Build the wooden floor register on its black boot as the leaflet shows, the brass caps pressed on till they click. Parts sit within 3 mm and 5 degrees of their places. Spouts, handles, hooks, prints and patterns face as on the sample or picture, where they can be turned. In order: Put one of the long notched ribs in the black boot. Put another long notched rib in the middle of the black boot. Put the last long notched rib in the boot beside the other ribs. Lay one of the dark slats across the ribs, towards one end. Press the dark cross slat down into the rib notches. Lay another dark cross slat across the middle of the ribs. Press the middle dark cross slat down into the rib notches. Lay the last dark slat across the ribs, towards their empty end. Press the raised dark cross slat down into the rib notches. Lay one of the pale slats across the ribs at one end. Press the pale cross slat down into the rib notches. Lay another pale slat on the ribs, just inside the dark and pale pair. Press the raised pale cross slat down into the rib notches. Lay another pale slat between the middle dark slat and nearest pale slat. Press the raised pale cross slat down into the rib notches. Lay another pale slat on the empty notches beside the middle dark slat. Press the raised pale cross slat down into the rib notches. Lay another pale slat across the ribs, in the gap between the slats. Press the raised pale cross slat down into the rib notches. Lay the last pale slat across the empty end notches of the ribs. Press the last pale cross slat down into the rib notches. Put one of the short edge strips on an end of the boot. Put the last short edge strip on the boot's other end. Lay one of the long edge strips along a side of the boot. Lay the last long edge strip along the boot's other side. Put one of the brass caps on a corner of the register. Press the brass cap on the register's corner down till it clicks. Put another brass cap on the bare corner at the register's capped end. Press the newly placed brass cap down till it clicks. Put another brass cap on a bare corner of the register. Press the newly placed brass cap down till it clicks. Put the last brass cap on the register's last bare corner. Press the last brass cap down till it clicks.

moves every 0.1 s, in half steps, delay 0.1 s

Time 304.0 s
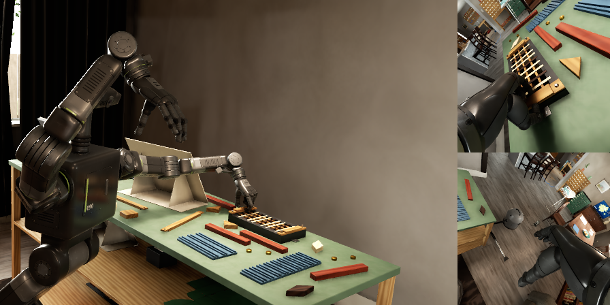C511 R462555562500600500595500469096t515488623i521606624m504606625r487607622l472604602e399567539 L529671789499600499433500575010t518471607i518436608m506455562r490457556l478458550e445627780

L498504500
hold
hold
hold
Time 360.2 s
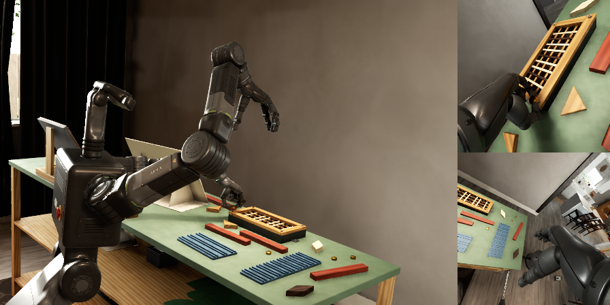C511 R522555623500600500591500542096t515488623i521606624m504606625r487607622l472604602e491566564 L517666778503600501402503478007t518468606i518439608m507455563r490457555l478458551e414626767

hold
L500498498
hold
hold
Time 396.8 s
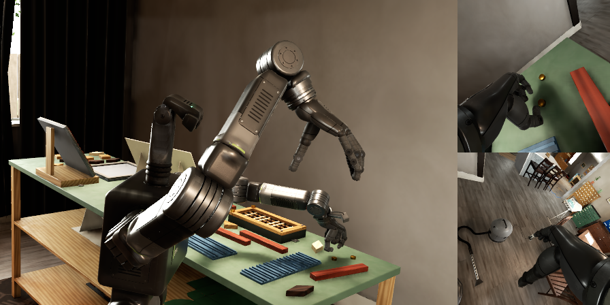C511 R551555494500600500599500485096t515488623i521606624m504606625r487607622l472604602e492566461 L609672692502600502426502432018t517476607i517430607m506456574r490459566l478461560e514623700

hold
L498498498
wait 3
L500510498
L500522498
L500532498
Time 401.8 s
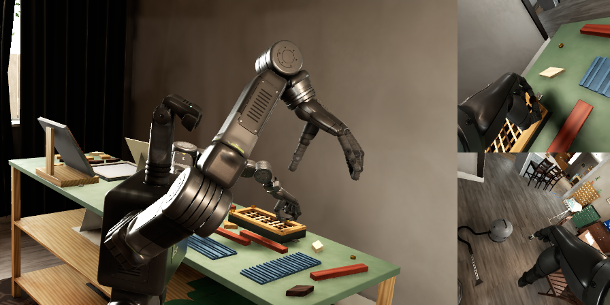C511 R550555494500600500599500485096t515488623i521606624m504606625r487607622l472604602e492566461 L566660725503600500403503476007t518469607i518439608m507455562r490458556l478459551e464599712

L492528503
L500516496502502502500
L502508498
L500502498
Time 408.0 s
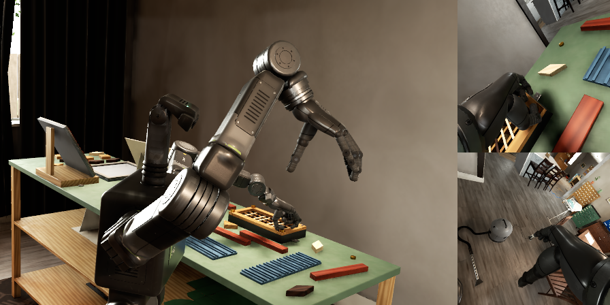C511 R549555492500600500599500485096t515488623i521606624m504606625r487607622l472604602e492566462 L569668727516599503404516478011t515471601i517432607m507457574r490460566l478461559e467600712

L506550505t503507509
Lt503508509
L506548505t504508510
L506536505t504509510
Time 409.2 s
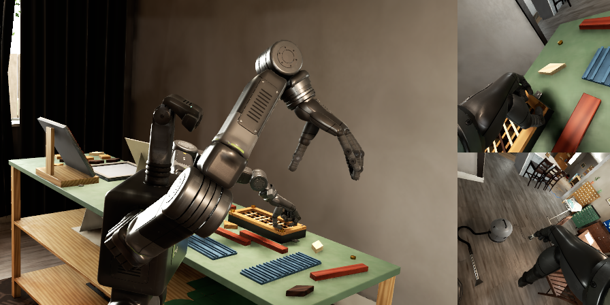C511 R550555493500600500599500485096t515488623i521606624m504606625r487607622l472604602e492566461 L567666727507600501403508479020t521480612i517432607m507457574r490460566l478461559e465598712

L486510496499500510500t497495496
L492516497t498494495
L498518498
Lt499498498
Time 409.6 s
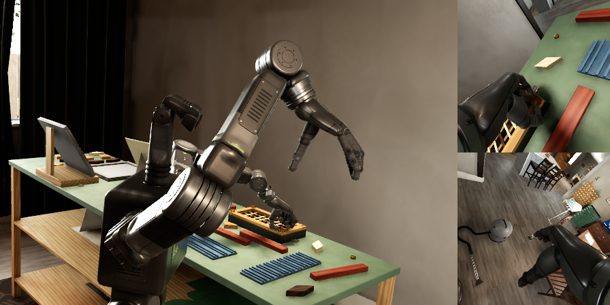C511 R550555494500600500599500485096t515488623i521606624m504606625r487607622l472604602e492566461 L565669726503600501402503479015t518474607i517432607m507457574r490460566l478461559e465598712

L500502496
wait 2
Lt500498500i500502500
Lt500496500i500505500
hold
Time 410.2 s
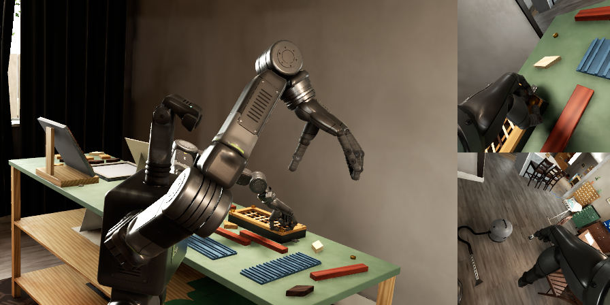C511 R550555494500600500599500485096t515488623i521606624m504606625r487607622l472604602e492567461 L565669726503600501402503478013t517473607i517433607m507457574r490460566l478461559e465598712

Lt500497500i500505500
Lt501500500i500505500
Lt500503499i501505500
Lt500501499i500501499
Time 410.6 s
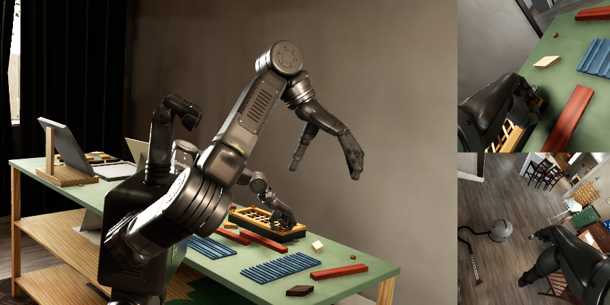C511 R550555494500600500599500485096t515488623i521606624m504606625r487607622l472604602e492567461 L565669726503600501402503478009t518471607i518439608m507457574r490460566l478461559e465598712

Lt500499499m500500499r500500498l501500499
Lm500500498l501500498
Lt500498500i500501500m500500497r500499498
Lr500499498l500499498
hold
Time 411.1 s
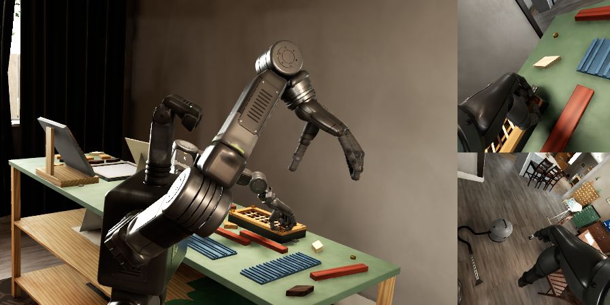C511 R550555494500600500599500485096t515488623i521606624m504606625r487607622l472604602e492567461 L565669726503600501402503478008t518471606i518439607m507457572r490460564l479461558e466598712

Li500502499
hold
L500496500
L500494498m500500499
hold
L500494498
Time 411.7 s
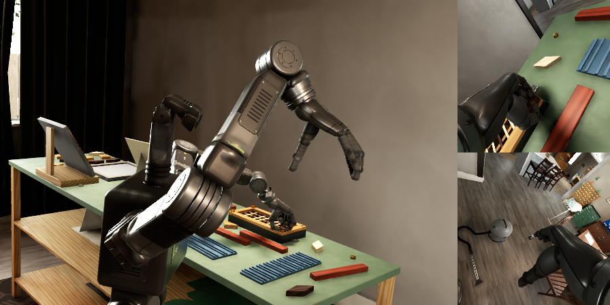C511 R550555494500600500599500485096t515488623i521606624m504606625r487607622l472604602e492567461 L565669726503600501402503479007t518470606i518439608m507457570r490459563l478460557e465598712

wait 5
L500498498
L500500498
L500502498i500502500e498512502
Le500512502
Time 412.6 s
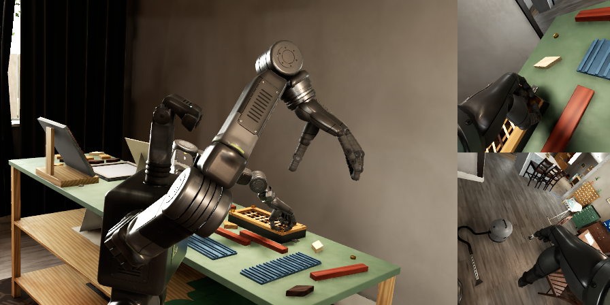C511 R550555494500600500599500485096t515488623i521606624m504606625r487607622l472604602e492566461 L565669726503600501402503478007t518470606i518439607m507457570r490459563l478460557e465599712

L500502498t500499500
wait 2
Li500501500
Lt500501500i500501500
Li500499500
Lt500503501i500498500
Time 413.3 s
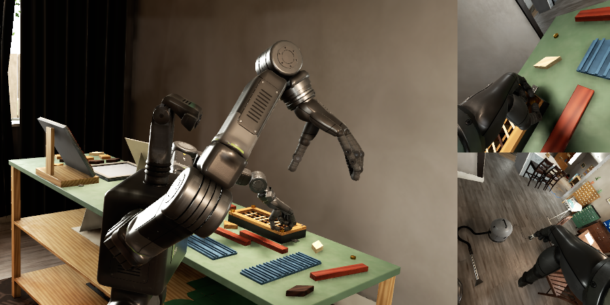C511 R550555493500600500599500485096t515488623i521606624m504606625r487607622l472604602e492566461 L565669726503600501402503478007t518470606i518439608m507457570r490459563l478460557e465600712

Lt500503500i500497500
Lt500504500i500497500
Li499497500
Lt500501500i499496500m500500502r500500501l500500501
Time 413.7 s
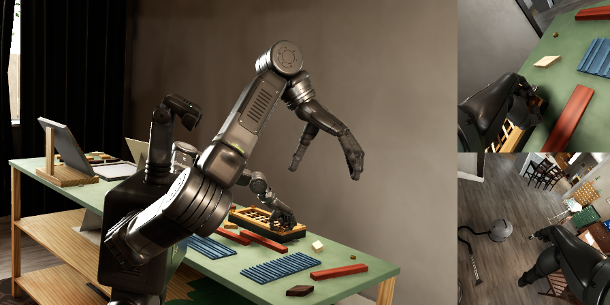C511 R550555494500600500599500485096t515488623i521606624m504606625r487607622l472604602e492566461 L565670726503600501402503478013t518474606i518436608m507457570r490459563l478460557e465600712

Lm500500503r500500502l500500502
Lm500500503
Lm500500502r500500502
Lm500500502
L502492498l501501501
L502478498
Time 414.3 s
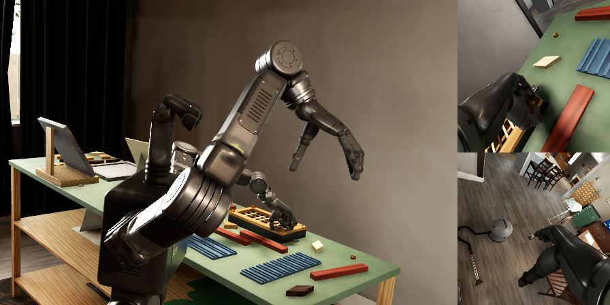C511 R550555494500600500599500485096t515488623i521606624m504606625r487607622l472604602e492566461 L565669726503600501402503479015t518474606i517433608m507457574r490459565l478460559e465600712

L506474501500500496500
L512484501501500492500
L516494502501500488500
L518498502503500488500
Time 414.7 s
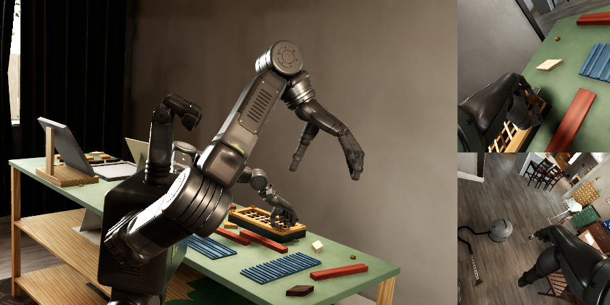C511 R550555493500600500599500485096t515488623i521606624m504606625r487607622l472604602e492566461 L566666727507600501403507479015t518474606i517433608m507457574r490459566l479461559e465600712

L516500502503500488500
L514504502503500490500
L510508501
L504514498
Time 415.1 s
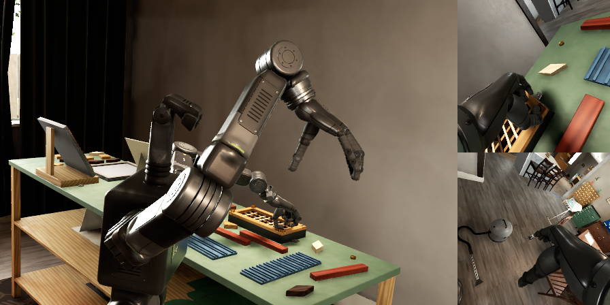C511 R550555494500600500599500485096t515488623i521606624m504606625r487607622l472604602e492566461 L569666727513599503403514479015t518474606i517433608m507457574r490459566l479461559e465600712

L500522498500500500500
L500530498t499500501
L502536500
L504544500t500502504
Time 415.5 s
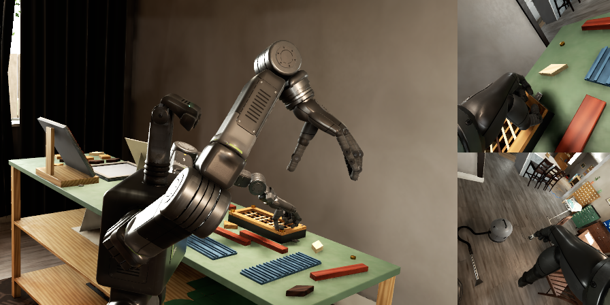C511 R549555493500600500599500485096t515488623i521606624m504606625r487607622l472604602e492566461 L569667727515599503404516478012t517472603i517433608m507457574r490459566l479461559e466600712

L506550501
L506554503t501504506
L506558505t502505507
L507560505
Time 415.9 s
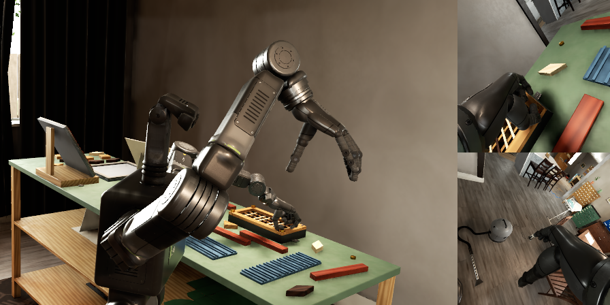C511 R549555492501600500599500485096t515488623i521606624m504606625r487607622l472604602e492566461 L569668727515599503404515478011t515470602i517433608m507457574r490459566l479461559e467600712

R511500509 L507508507t503507509
Lt503508509
Lt504509508
Lt502506505
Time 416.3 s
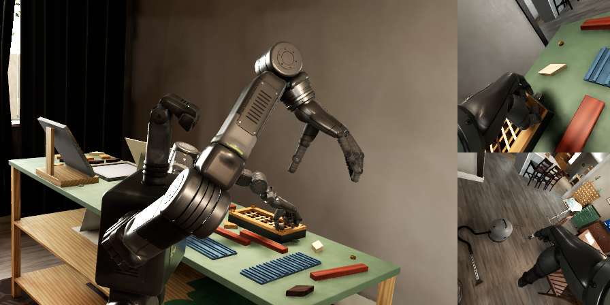C511 R551555493500600500599500485096t515488623i521606624m504606625r487607622l472604602e492567462 L570667727513599502403514478014t517474607i517433608m507457574r490459566l479461559e467600712

L498518498500500498500
L498516500t502505504
L500514500
hold
